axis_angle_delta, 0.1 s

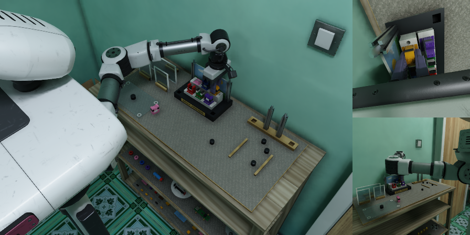R 794 28 96, -1 1 -100, -100 -1 1, 16. Base. Camera 65 -507 946, 45 48 -75, 70 -72 -4

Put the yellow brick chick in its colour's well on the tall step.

position: 0.0 0.0 -0.1; rotation: 0.09 0.06 0.99 0.2; gripper: 3.1
base: 0.0 0.0 0.0
